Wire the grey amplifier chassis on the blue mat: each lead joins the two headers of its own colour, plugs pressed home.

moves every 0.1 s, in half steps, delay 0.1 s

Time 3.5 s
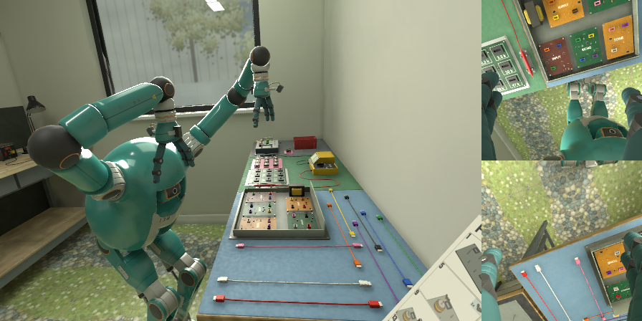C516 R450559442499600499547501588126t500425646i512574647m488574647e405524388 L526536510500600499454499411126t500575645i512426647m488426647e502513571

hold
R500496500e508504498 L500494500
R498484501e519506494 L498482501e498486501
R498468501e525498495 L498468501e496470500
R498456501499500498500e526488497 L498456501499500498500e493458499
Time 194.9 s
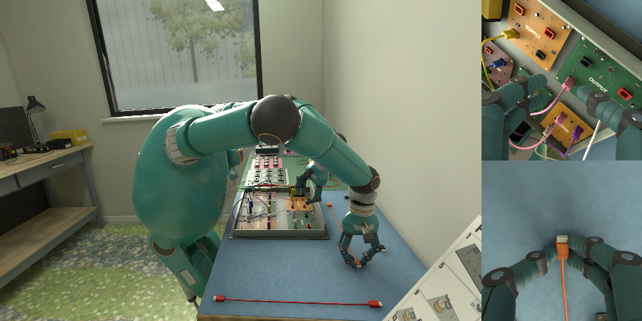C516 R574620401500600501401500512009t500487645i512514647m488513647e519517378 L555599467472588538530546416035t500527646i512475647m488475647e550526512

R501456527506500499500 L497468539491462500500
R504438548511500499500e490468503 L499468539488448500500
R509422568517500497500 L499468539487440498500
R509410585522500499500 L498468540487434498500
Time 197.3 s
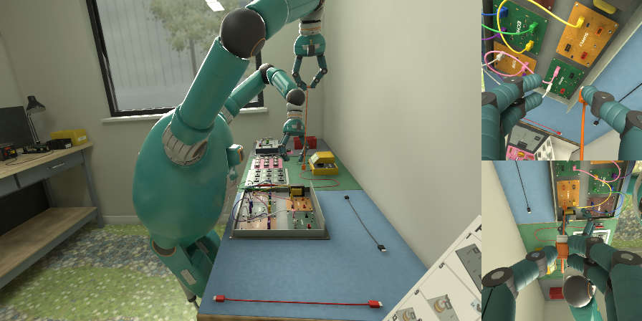C516 R558504466505596528401500516009t500487645i512514647m488513647e507475400 L552572497488594467596519519042t500530646i512471647m488471647e540492584

R457484490483502503500 L503498480
R463494491486502503500 L502500478
R474500494489502501500 L503502480
R485500497494500501500 L502500483
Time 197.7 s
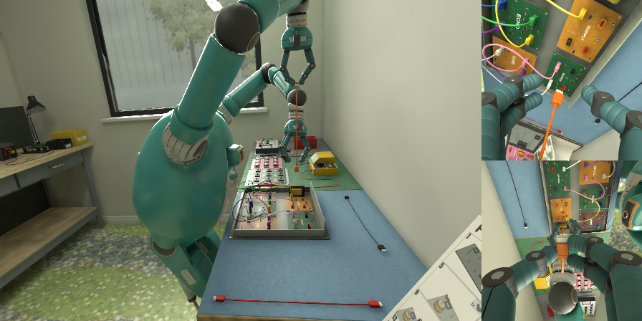C516 R550501464503599516402500517009t500487645i512514647m488513647e505473401 L553572493488594467596519519042t500530646i512471647m488471647e541492580

R495502498497500502500 L502500487
L502500492
R500500500
hold
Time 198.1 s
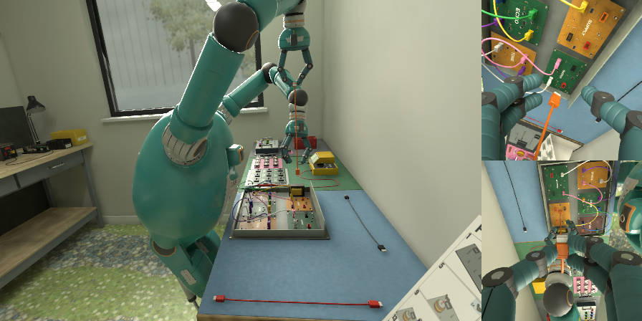C516 R548501464503599514402500518009t500487645i512514647m488513647e504472401 L553572490488594467596519519042t500530646i512471647m488471647e542491577

hold
L500500500
hold
hold
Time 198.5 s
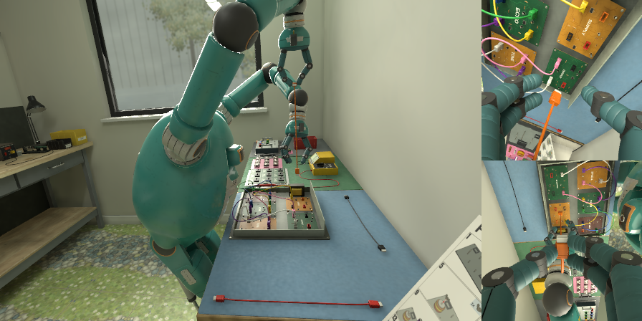C516 R548501464503599514402500518009t500487645i512514647m488513647e504472401 L553572490488594467596519519042t500530646i512471647m488471647e542491577

hold
hold
hold
hold
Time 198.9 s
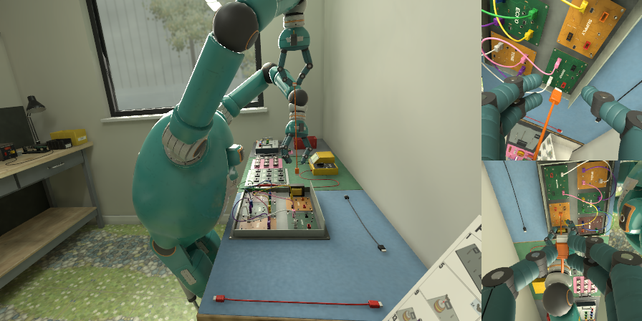C516 R548501464503599514402500518009t500487645i512514647m488513647e504472401 L553572490488594467596519519042t500530646i512471647m488471647e542491577

hold
hold
hold
hold
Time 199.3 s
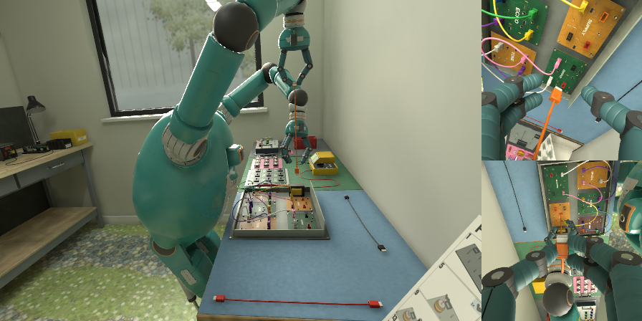C516 R548501464503599514402500518009t500487645i512514647m488513647e504472401 L553572490488594467596519519042t500530646i512471647m488471647e542491577

hold
hold
L496498484497504499500t500497500i500503500m500503500
L492498470493508499500t500495500i500505500m500505500
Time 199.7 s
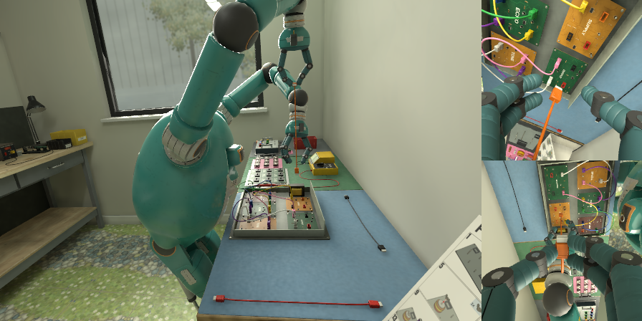C516 R548501464503599514402500518009t500487645i512514647m488513647e504472401 L553572490488594467596519519042t500530646i512471647m488471647e542491577

L496500461491510500500t500495500i500505500m500505500
L503506461494508501500t500495500i500505500m500505500
L503514473496504500500t500495500i500505500m500505500
L501522486t500499500i500501500m500501500
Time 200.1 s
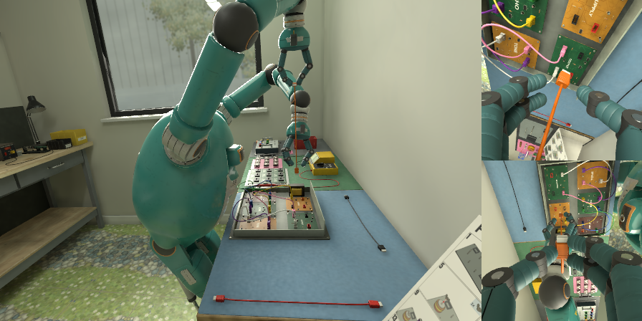C516 R548501463503599514402500518009t500487645i512514647m488513647e504472401 L553573482486592463597519511030t500524646i512477647m488477647e545493572

L499522494t500495499i500504499m500504499
L501514497t500498500i500503500m500503500
L502508499t500495499i500504499m500504499
Lt500492497i500506498m500506498
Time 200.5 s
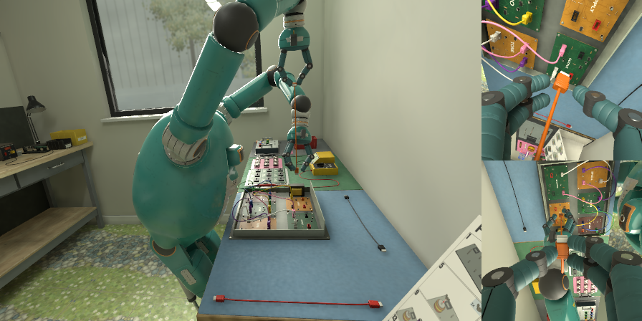C516 R548501464503599514402500518009t500487645i512514647m488513647e504472401 L553577480486592462597519511023t500520645i512480646m488480646e547495570

Lt500501500i500500501m500500501
Lt500498501i500502501m500502501
Lt500499502i500502501m500502501
Li500505500m500505500
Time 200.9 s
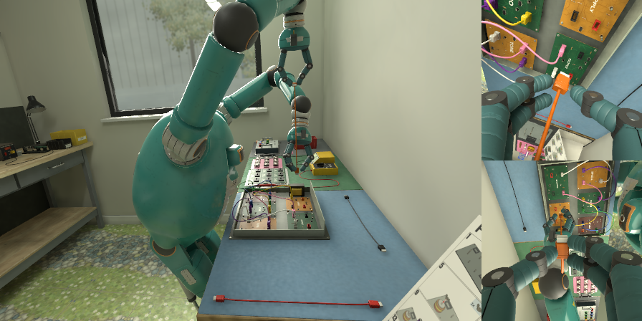C516 R548501464503599514402500518009t500487645i512514647m488513647e504472401 L553577480486592462597519511018t500517645i512483647m488483647e547495570

Lt500495500i500505500m500505500
Lt500495500i500505500m500505500
Lt500495500i500505500m500505500
Lt500501500i500500499m500505500
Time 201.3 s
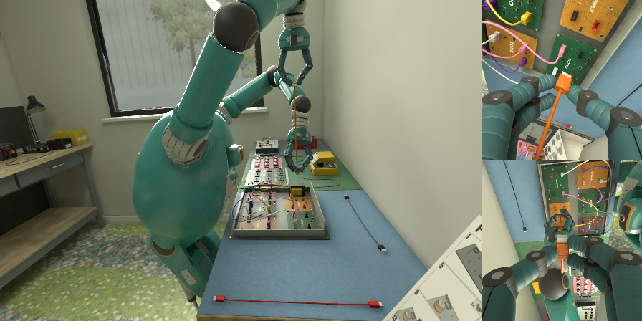C516 R548501464503599514402500518009t500487645i512514647m488513647e504472401 L553577480486592462597519511009t500513646i512487647m488488647e547495570

Lt500501499i500500499m500505500
Lm500505500
Lt500494498i500504499m500501499
Lt500490497i500508498m500503498
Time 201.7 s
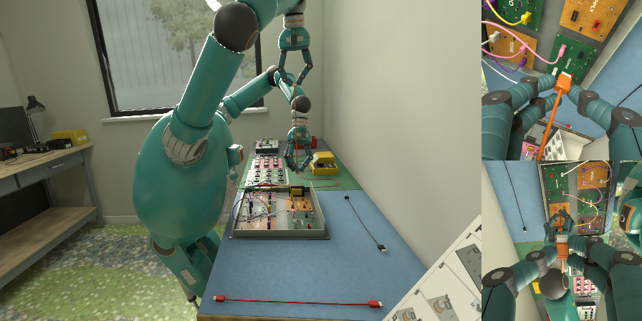C516 R548501464503599514402500518009t500487645i512514647m488513647e504472401 L553577480486592462597519511007t500514645i512486647m488494647e547495570

Lt500486495i500511496m500506496
Li500512496
Lt500490496i500513495
Li500512495
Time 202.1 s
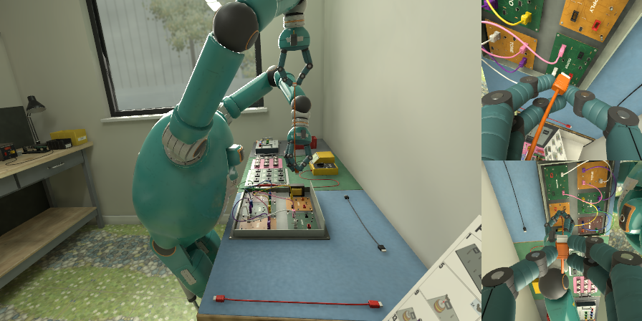C516 R548501464503599514402500518009t500487645i512514647m488513647e504472401 L553577480486592462597519511000t500509645i512486647m488498643e547495570

Lt500490496
hold
hold
R498518485508500498500 L500486512501500502500
R497540470517500497500e491538436 L502472524501498502500
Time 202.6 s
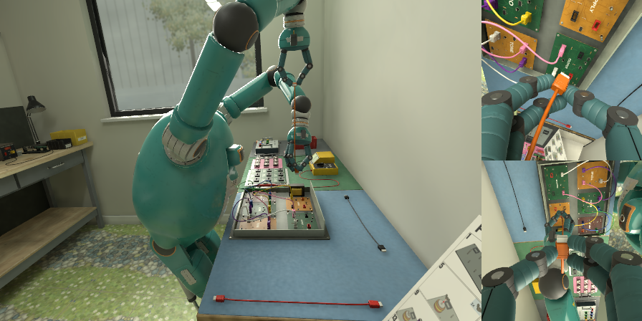C516 R548501464503599514402500518009t500487645i512514647m488513647e504472401 L553577480486592462597519511000t500509645i512485647m488499643e547495570

R496558456523498496500e488560410 L503462530501498502500e479484532
R497570451531498494500 L504454535502498503500
R498586453543498494500 L505442541504496502500
R498604460552496494500 L504436544504496502500
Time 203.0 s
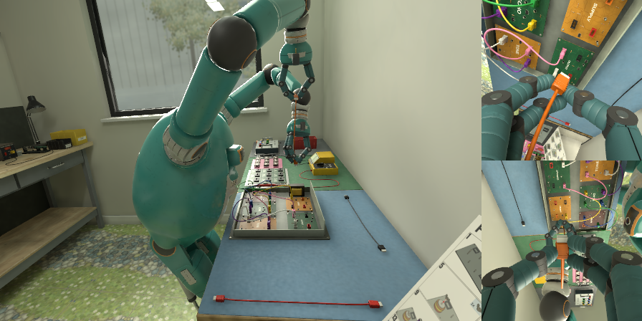C516 R548513456506595531401501517009t500487645i512514647m488513647e500483383 L553569487485592463597521513000t500509645i512485647m488499643e543492577

R498608476557496491500 L505424541505496504500
R502608495560496491500 L506414535506494506500
R506608515561496493500 L506408527504494507500
R508602530558496492500 L504406516503494505500
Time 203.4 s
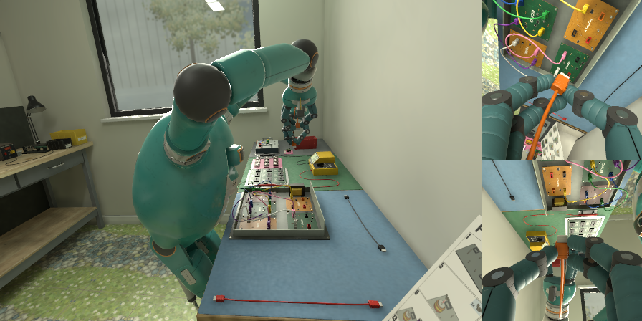C516 R547536451509574567401500514009t500487645i512514647m488513647e487504363 L554553496484592465596523518000t500509645i512485647m488499643e537489585

R510594542556498493500e508548486 L503410505505494504500e481470488
R512588549553498493500e535554494 L502416495505494504500e486468476
R513584555551498492500e557574500 L501424486503496505500e492472470
R514580561547498494500 L502430478503496505500
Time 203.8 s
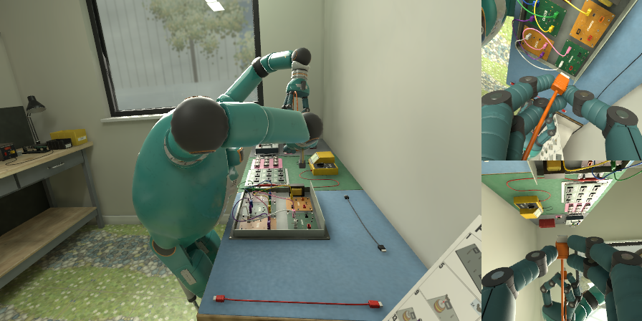C516 R548557461510539591401500511009t500487645i512514647m488513647e488516360 L555533498482593467594526523000t500509645i512485647m488499643e532483584

R513572559541500495500 L501438477
R511560556536500495500 L500446475501496502500
R508548546528500496500 L499456478501498502500
R505538536518500499500t500512495 L499464482501498502500
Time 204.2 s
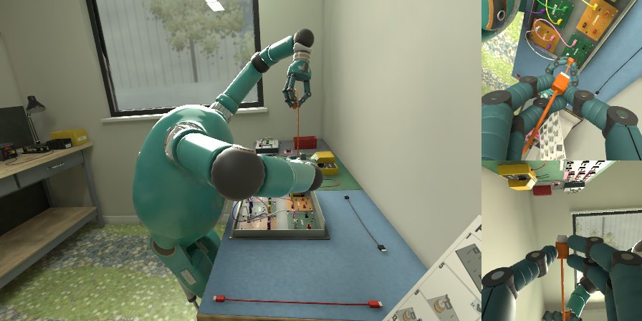C516 R551572474510509599401500510009t500487645i512514647m488513647e501540362 L555519493481593468592528526000t500509645i512485647m488499643e532478577

R504524523511500499500t500506498i500496499m500495498 L500476488
Rt500499500i500501500m500501500
Rt500498500i500502500m500502500
Rt500497500i500503500m500503500
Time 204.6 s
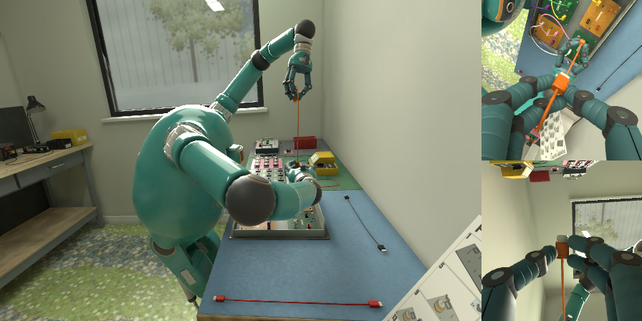C516 R552577479510499600400500510010t500486646i512515647m488513647e504552365 L555513490480593468592529527000t500509645i512485647m488499643e532477573

Rt500497500i500504500m500504500
Rt500492500i500508500m500509500
Rt500489500i500509500m500511500
hold
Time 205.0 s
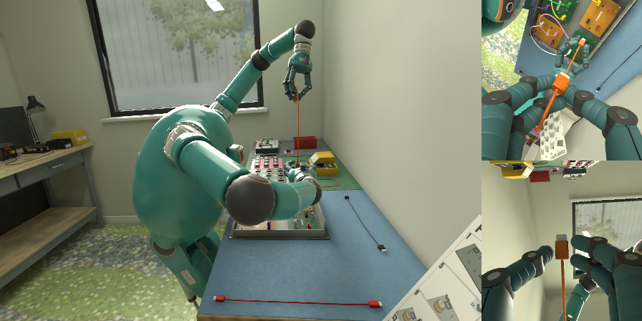C516 R552577479510500600400500510019t500482646i512519647m488518647e504551365 L555513490480593468592529526000t500509645i512485647m488499643e532477573

hold
Rm500501500
hold
hold
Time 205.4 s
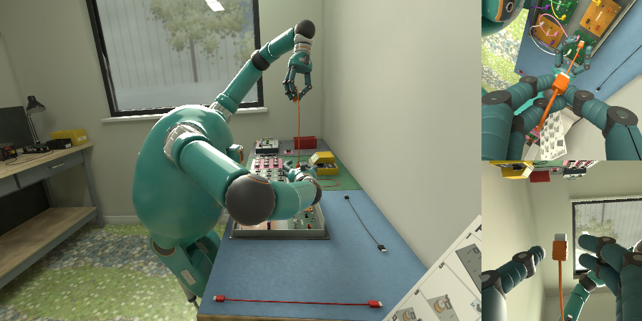C516 R552577479510500600400500510036t500473646i512526647m488526647e504551365 L555513490480593468592529526000t500509645i512485647m488499643e532477573

hold
R499500498
R500498496495500503500
R502494495487498505500
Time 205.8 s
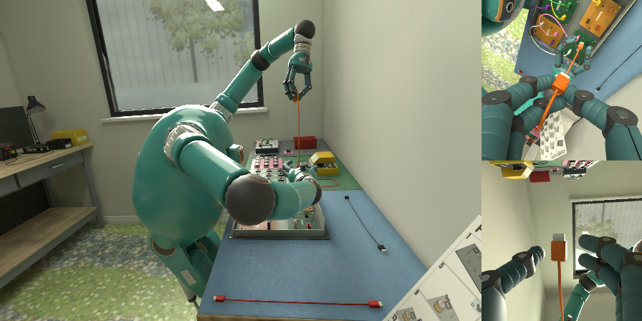C516 R552577479510500600400500510036t500473646i512526647m488526647e504551364 L555513490480593468592529526000t500509645i512485647m488499643e532477573

R502490496479496507500
R502490495472496511500
R502488492464496514500
R501486490459494517500e514398517
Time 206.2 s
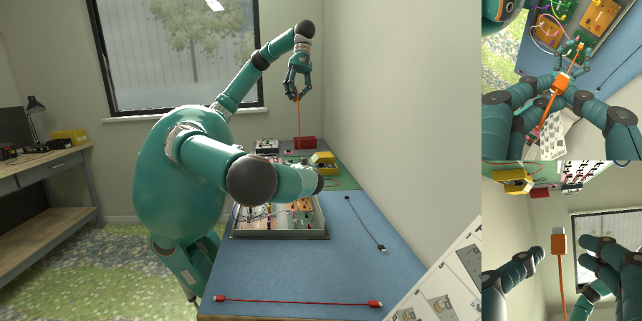C516 R552576478508515599400495508036t500473646i512526647m488526647e506539364 L555513490480593468592529526000t500509645i512485647m488499643e532477573

R503484489453492518500e518402527
R505484488447492521500e520404535
R506484490446494522500
R506484490447494521500
